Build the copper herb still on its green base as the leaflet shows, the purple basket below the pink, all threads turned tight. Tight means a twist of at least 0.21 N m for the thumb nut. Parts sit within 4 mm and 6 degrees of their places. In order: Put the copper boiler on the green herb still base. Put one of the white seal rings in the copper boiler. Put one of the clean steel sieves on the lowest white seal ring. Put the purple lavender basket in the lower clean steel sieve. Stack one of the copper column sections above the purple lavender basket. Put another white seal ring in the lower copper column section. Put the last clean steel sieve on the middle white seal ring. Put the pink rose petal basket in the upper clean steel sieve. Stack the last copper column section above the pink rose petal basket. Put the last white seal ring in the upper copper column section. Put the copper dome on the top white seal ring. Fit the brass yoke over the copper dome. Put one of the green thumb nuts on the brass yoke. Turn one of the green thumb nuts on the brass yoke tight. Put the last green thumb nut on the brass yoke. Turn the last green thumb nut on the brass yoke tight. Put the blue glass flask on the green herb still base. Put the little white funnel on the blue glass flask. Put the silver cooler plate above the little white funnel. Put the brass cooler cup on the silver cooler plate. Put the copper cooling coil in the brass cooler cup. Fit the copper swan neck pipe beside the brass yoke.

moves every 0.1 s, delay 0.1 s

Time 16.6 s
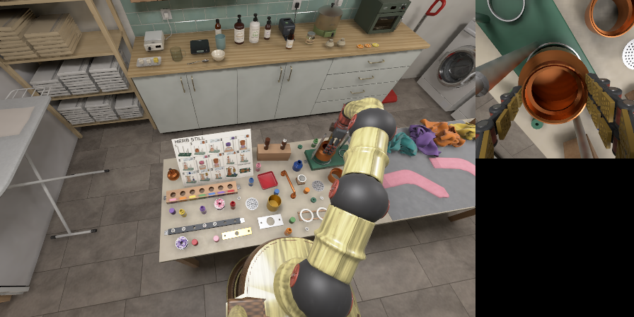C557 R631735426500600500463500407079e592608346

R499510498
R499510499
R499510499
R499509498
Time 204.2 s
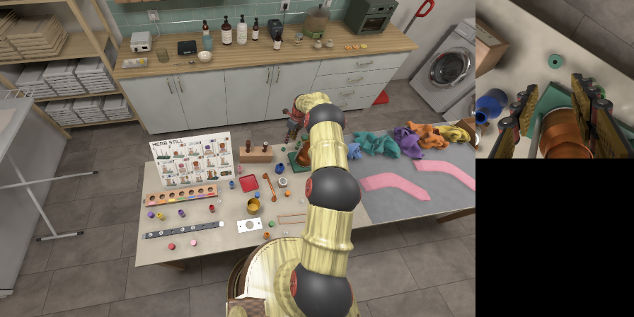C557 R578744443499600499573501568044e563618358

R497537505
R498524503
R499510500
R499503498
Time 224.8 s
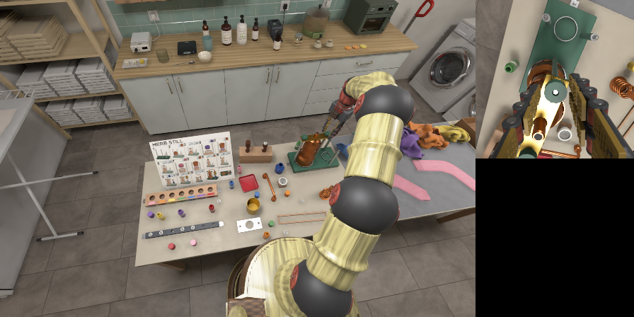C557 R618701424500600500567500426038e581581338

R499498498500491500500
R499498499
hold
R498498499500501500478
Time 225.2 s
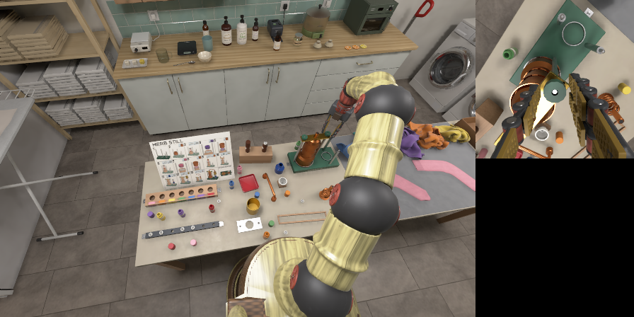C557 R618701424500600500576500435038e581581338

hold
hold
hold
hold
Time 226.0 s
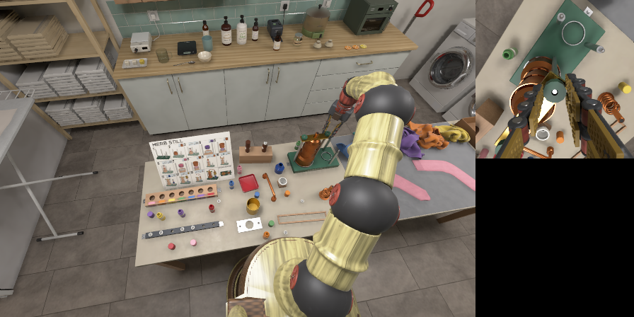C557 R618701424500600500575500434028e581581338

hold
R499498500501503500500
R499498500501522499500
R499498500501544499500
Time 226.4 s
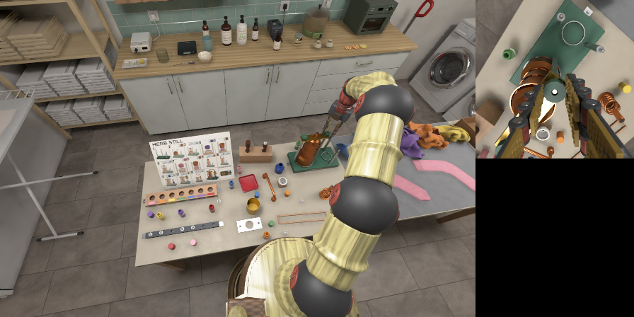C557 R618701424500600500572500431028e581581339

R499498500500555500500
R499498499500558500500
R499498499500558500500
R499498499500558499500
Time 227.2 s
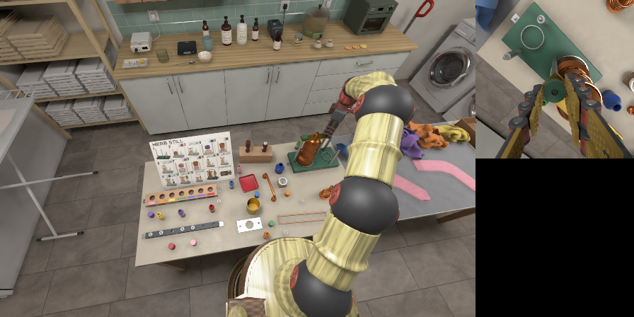C557 R618701424501600500429500430027e581581338

R499498498501558500500
R498498498500557500500
R498498498500557499500
R498498498500557499500
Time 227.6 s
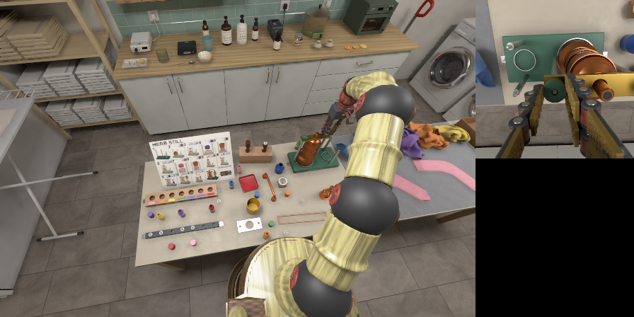C557 R618701424500600500400500504027e581581338

R498498498501557500500
R498498498501557500500
R498498498500557499500
R497498498500557500500
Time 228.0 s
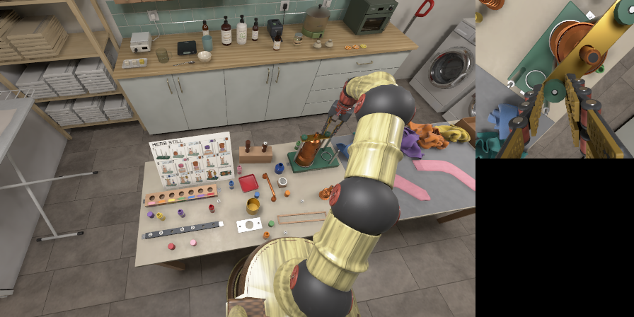C557 R618701424500600501435500576027e581581338

R497498499500558500500
R497498499500558500500
R497498499500557500500
R497498499500557500500
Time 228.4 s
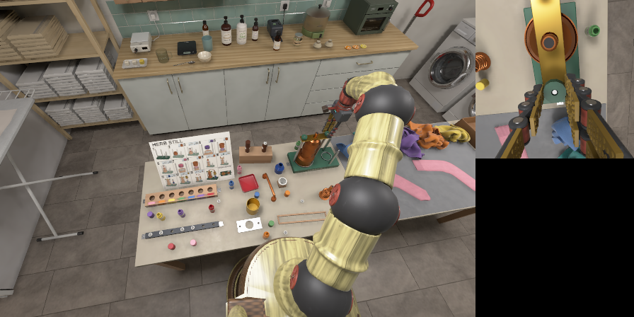C557 R618701424500600500512500599027e581581338

R498498499501557500500
R498498499501557500500
R498498499500557500500
R498498499500557499500
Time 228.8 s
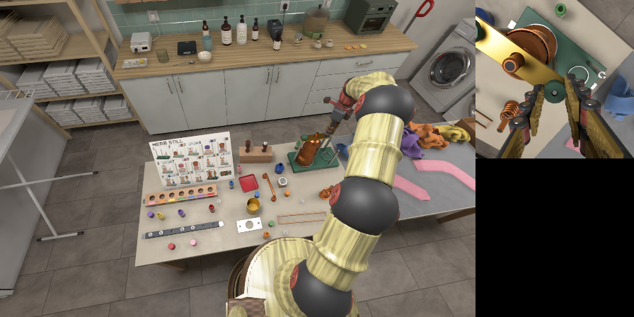C557 R618701424500600500580500559027e581581338

R498498499500558499500
R498498499501554500500
R498498499501534500500
R498498499501513499500
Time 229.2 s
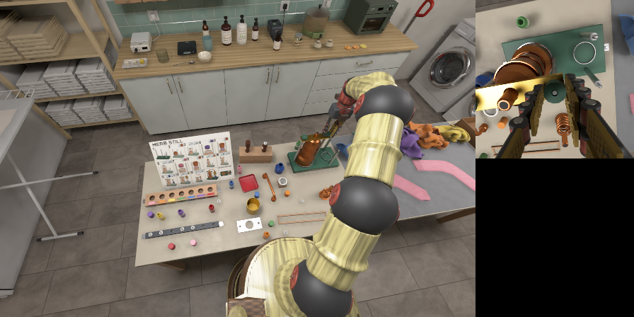C557 R618701424500600500599500486027e581581338

hold
R498498499500500500500
hold
hold
R498498499500499500511
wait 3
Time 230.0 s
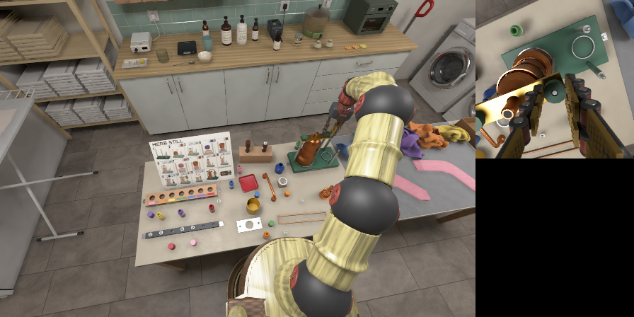C557 R618701424500600500598500481027e581581338

hold
hold
hold
hold
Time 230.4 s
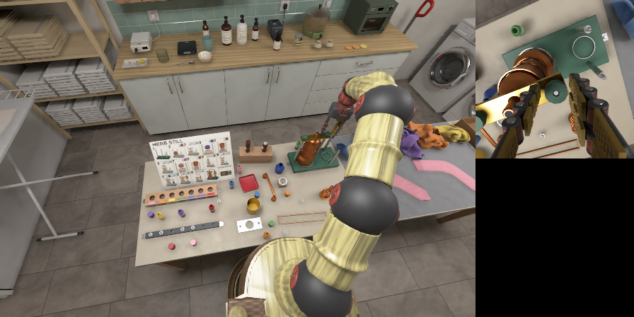C557 R618701424500600500598500482038e582581338

R499498498500497500500
R499498498500478500500
R499498499500457500500
R499498499500446500500
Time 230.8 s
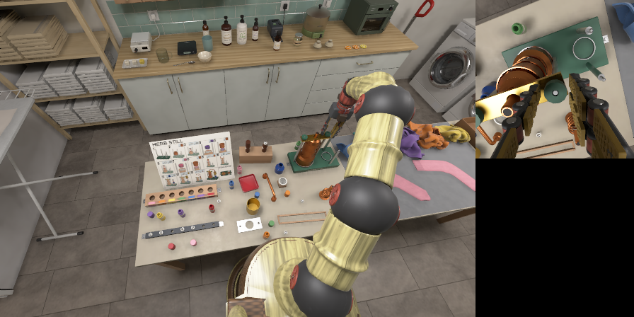C557 R618701424500600500600500502038e581581338

R498498499500444500500
R499498498500443500500
R499497498500443500500
R499498498500444500500
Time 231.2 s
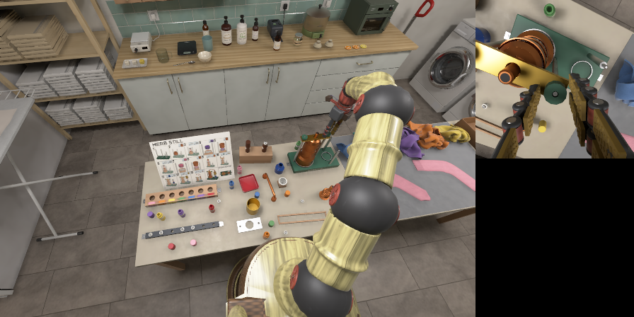C557 R618701424500600500567500574038e581581338

R499498499500444500500
R499498499500444500500
R499498499500444500500
R499498498500444500500
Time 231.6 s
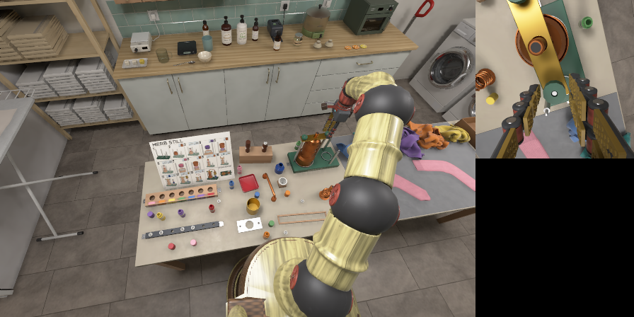C557 R618701424501600500494500600038e581581338

R499498498500443500500
R499498499500443500500
R499498499500444500500
R499498499499444500500
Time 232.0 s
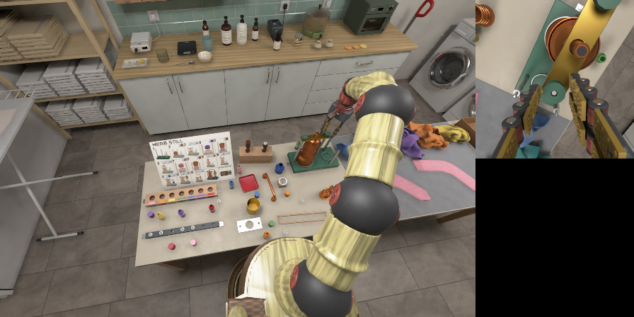C557 R618701424501600501423500564038e581581338

R499498499499444500500
R499498498500444500500
R499498498500444500500
R499497498500443500500
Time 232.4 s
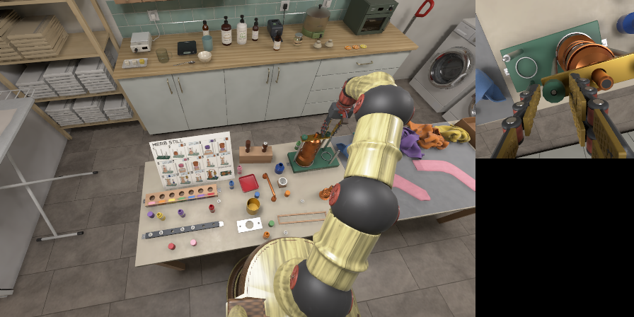C557 R618701424500600500401500489038e581581338

R498498499500443500500
R499498499500444500500
R499498499500444500500
R499498499500444500500
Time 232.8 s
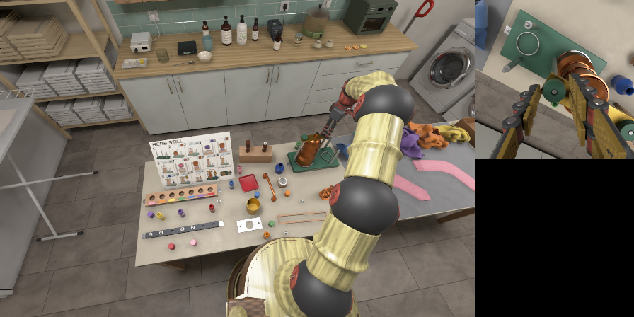C557 R618701424500600500440500420038e581581338

R499498498500444500500
R499498498500444500500
R499498498500443500500
R499498499500443500500
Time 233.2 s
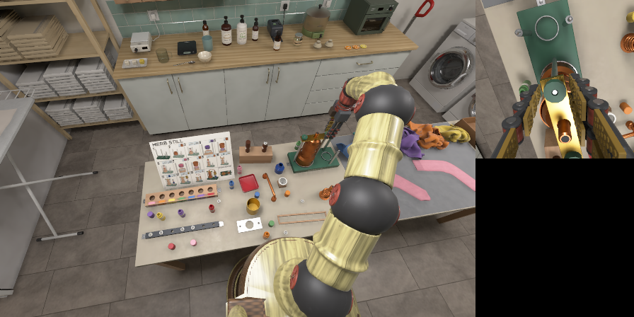C557 R618701424500600500516500401038e581581338

R498498499500447500500
R498498499500462500500
R499498499500478500500
R499498498500491500500
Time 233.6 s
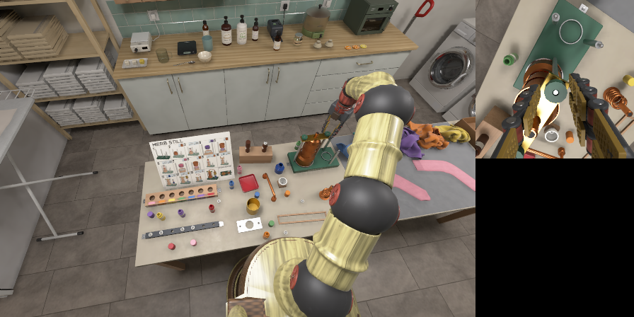C557 R618701424500600500573500431038e581581338

hold
hold
R499498499500500500478
hold
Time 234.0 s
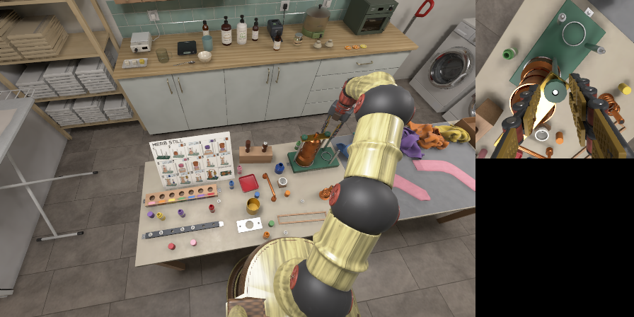C557 R618701424500600500576500435038e581581338

hold
hold
hold
hold
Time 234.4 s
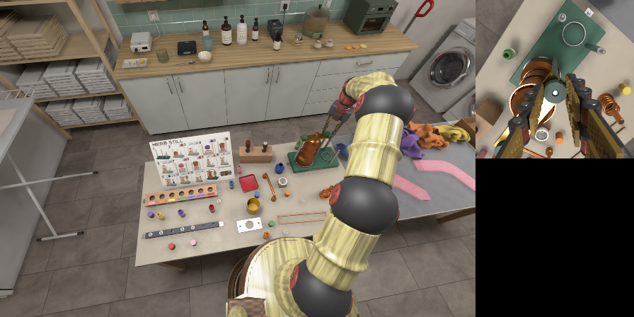C557 R618701424500600500576500435028e581581338

hold
hold
R499497499500504500500
R499497499500523500500
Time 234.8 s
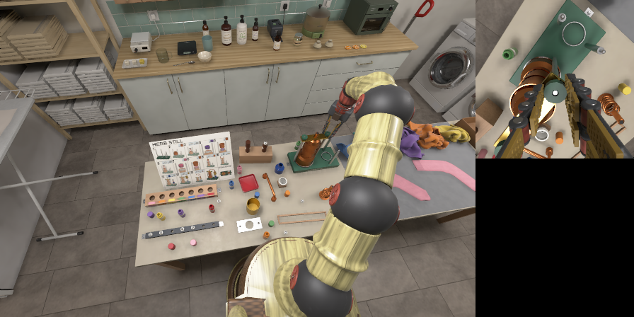C557 R618701424500600500575500433027e581581338

R499497499501544500500
R499497499501555499500
R498497498500557499500
R498497498500557500500
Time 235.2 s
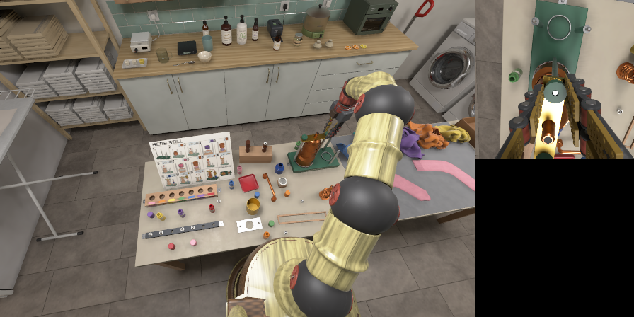C557 R618701424500600500514500401027e581581338

R498497498500557500500
R498497498500557500500
R498497498500557500500
R498497498500558500500
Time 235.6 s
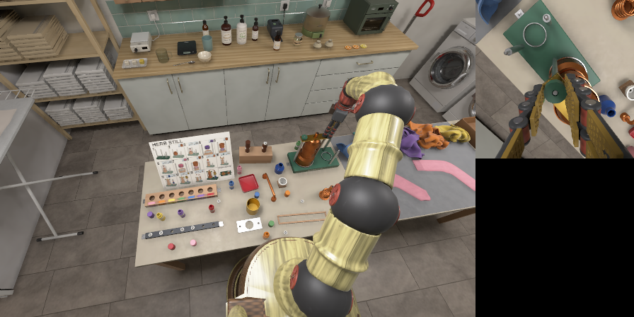C557 R618701424500600500437500422027e581581338

R498497498500558499500
R498497498500557499500
R497497498501557499500
R497497499501557500500
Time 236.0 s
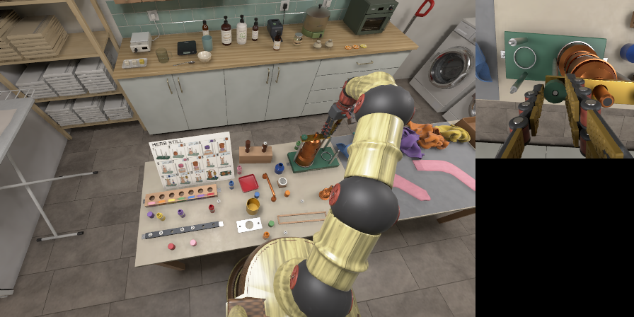C557 R618701424500600500400500494027e581581338

R497497499501557500500
R497497499500558499500
R497497499500558500500
R497497499500557500500
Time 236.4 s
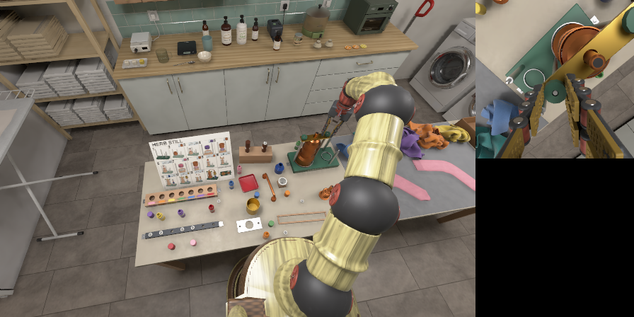C557 R617701424500600500428500569027e581581338

R498497499500557499500
R498498499500557499500
R498498500500557499500
R498498500500558500500
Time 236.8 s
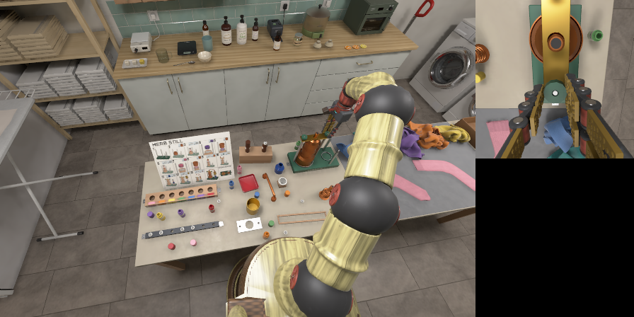C557 R618701424500600500501500600027e581581338

R498498500500558500500
R498498500500557500500
R498498500500557500500
R498498500501557499500
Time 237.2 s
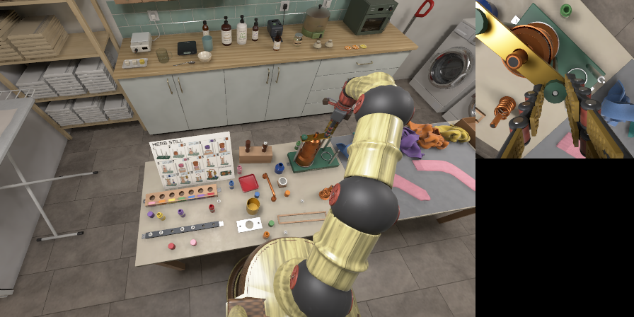C557 R618701424500600500574500567027e581582339

R498498499500557499500
R498498499501557499500
R499498499501554499500
R499498499501535500500
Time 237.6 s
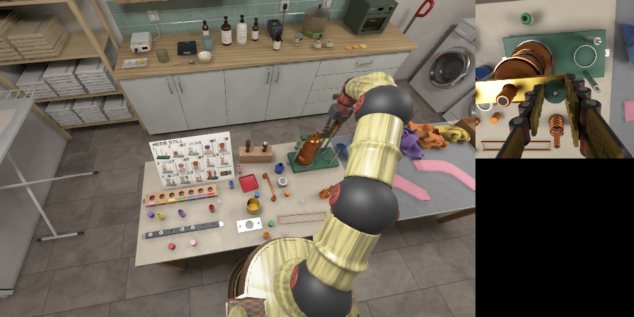C557 R618701424500600500600500493027e581581338

R499498499500514499500
hold
hold
R498497499501500500511
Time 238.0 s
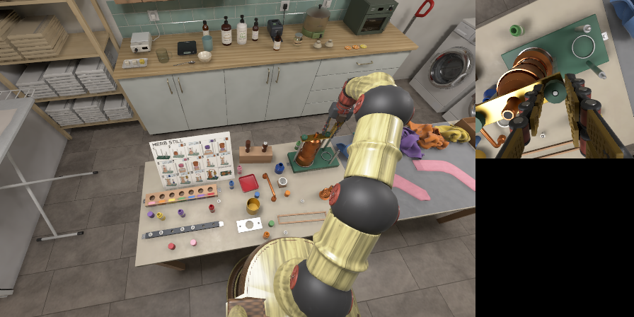C557 R618701424500600500598500481027e581582339

hold
hold
hold
R499498498
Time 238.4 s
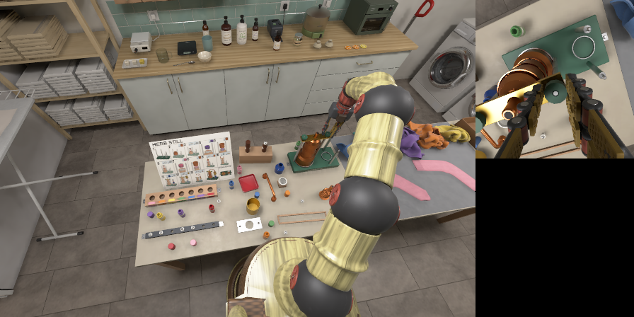C557 R617701424500600501598500481036e581581338

hold
R500499498500496500500
R499498499500477500500
R499498499500457500500
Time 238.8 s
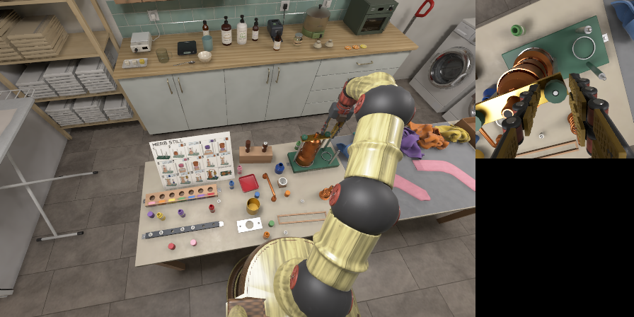C557 R618701424500600500600500493038e581581338

R499498499500446500500
R499498498500444500500
R499498498500444500500
R499498498500444500500
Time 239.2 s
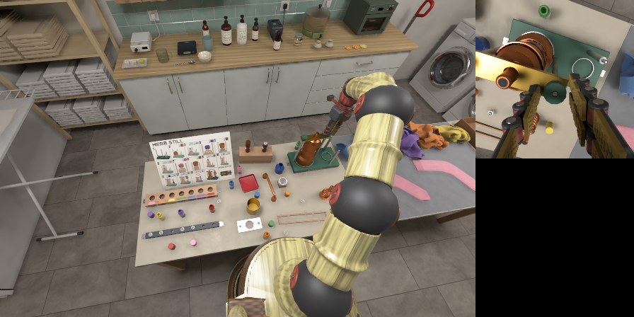C557 R618701424500600500575500566038e581581338

R499498498500443500500
R499498499500443500500
R499498499500444500500
R498498499500444500500
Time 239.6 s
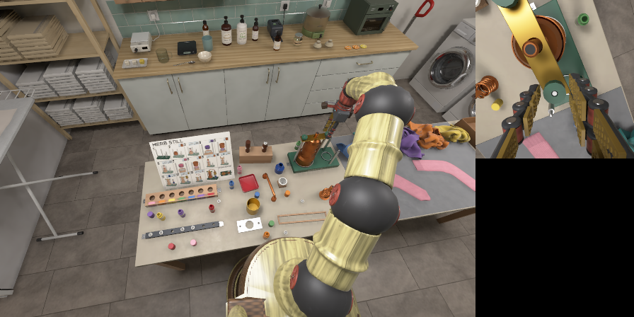C557 R618701424500600500504500600038e581581338

R498498498500444500500
R499498498500444500500
R499498498500443500500
R499498499500443500500
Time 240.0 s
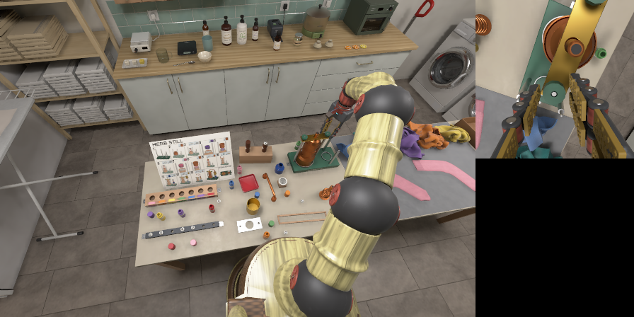C557 R618701424500600500430500572038e581581338

R499498499500444500500
R499498499500444500500
R499498499500444500500
R499498499500444500500
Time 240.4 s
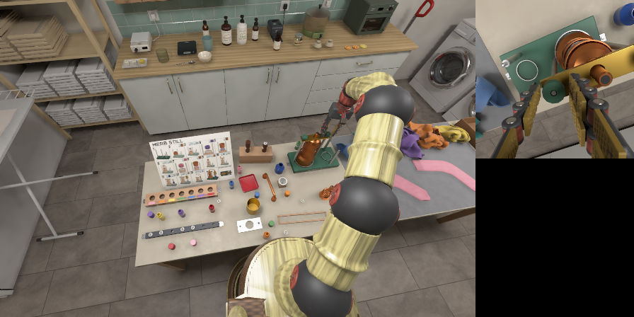C557 R618701424500600500400500499038e581581338

R499498498500444500500
R499498498500443500500
R499498498500443500500
R499498499500444500500
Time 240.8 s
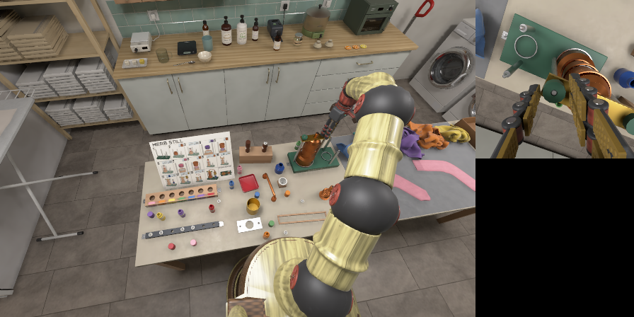C557 R618701424500600500432500426038e581581338

R499498499500444500500
R499497499500444500500
R499497499500444500500
R498498498500444500500
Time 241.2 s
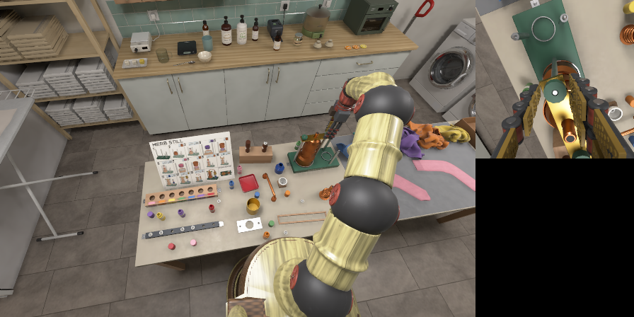C557 R618701424500600500506500400038e581581338

R498498498500443500500
R499498498500446500500
R499498499500461500500
R499498499500479500500
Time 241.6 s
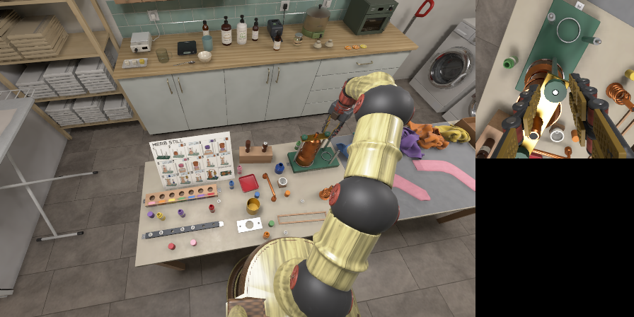C557 R618701424501600500570500429038e581581338

R499498499501491500500
hold
R499498498500500500500
R499498498500501500478
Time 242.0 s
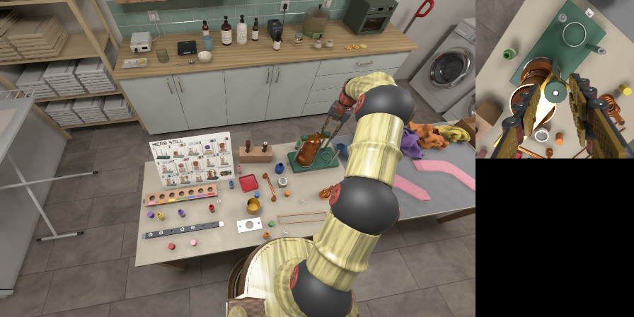C557 R618701424500600500576500435038e581581338

R499498499
hold
hold
hold
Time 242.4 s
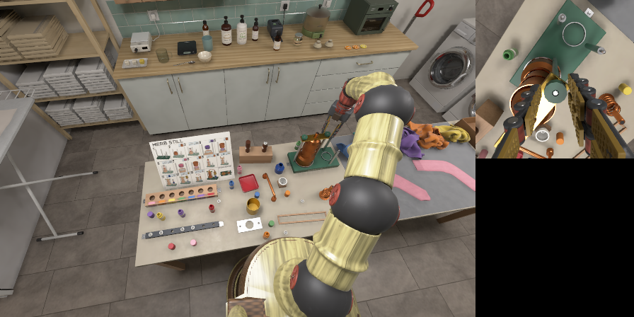C557 R618701424500600500575500434029e581581338

hold
hold
hold
hold
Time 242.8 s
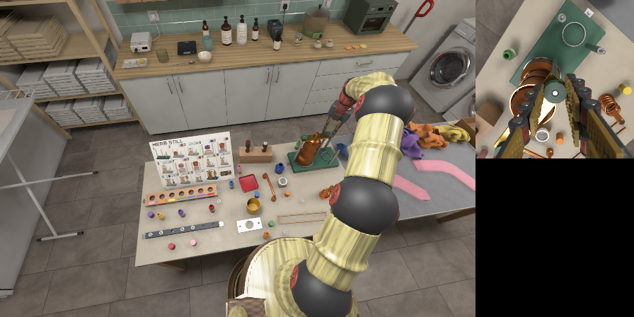C557 R618701424500600500575500434027e581581338

hold
R498498498500504500500
R498498498500523500500
R498498498500543500500
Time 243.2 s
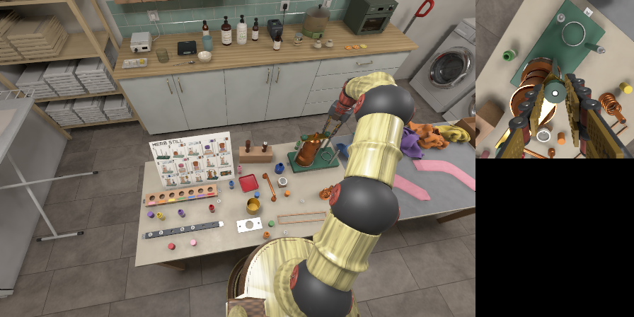C557 R618701424500600500567500426027e581581338

R498498498500555500500
R498498498500558500500
R498498498500558500500
R498498498500558500500
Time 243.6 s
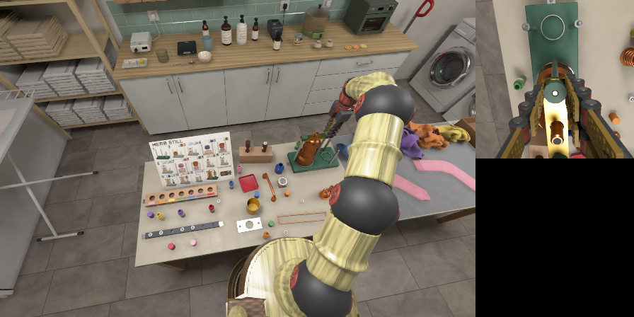C557 R618701424500600500494500400027e581581338

R498498498500558500500
R498498499500558500500
R498498499500558500500
R498498499500558499500
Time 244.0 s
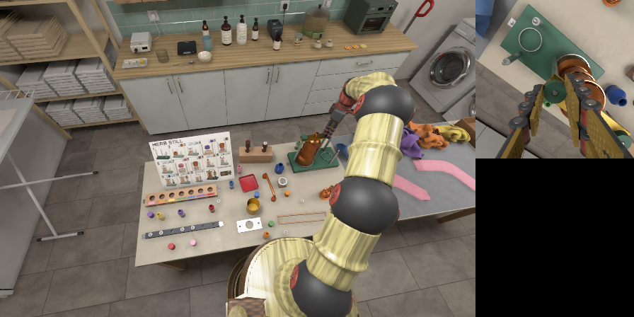C557 R618701424500600500422500437027e581582338

R497498499501558499500
R497498499501558499500
R497498499501558500500
R498498499500558500500
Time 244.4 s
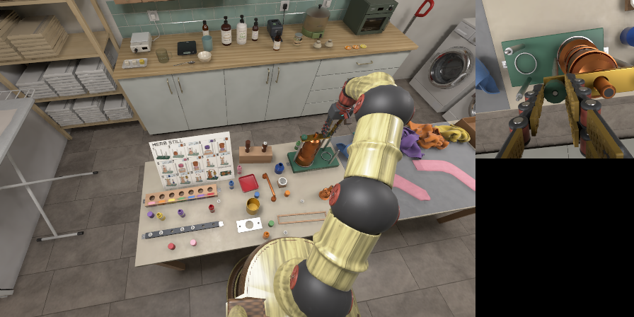C557 R618701424500600500401500514027e581581338

R498498499500558500500
R498498499501558500500
R497498499501558499500
R498498499500558499500
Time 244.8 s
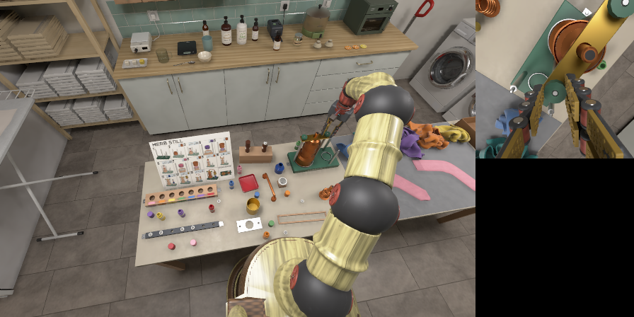C557 R618701424501600500443500582027e581581338

R498498499500558500500
R498498499501558500500
R498498500501558500500
R498498500501558500500
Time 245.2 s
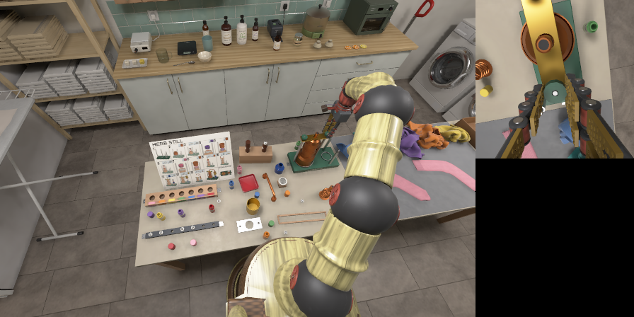C557 R618701424500600500521500598027e581582339

R498498500501558500500
R498498499501558500500
R498498499501558499500
R498498499501558499500
